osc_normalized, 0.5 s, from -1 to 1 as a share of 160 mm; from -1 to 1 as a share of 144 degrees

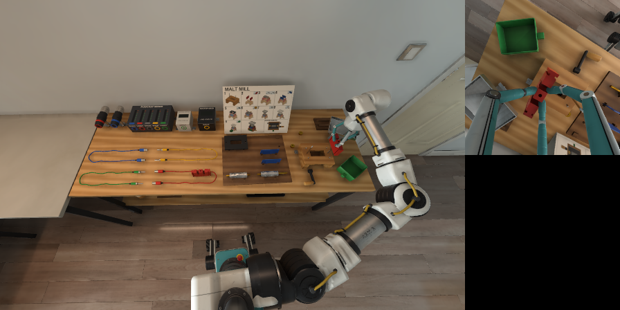R 573 -628 186, -1 -3 -100, 11 99 -3, 21, tips 0 -18 200, 14 7 199, -14 7 199. Base. Camera 152 -20 978, 47 -5 -88, -13 -99 -1

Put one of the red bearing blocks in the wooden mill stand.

[0.000, -0.004, -0.248, 0.004, 0.000, 0.000, 0.93, 0.000, 0.000, 0.000, 0.000, 0.000, 0.000, -0.007, -0.001, -0.001, 0.000, 0.000, 0.000]
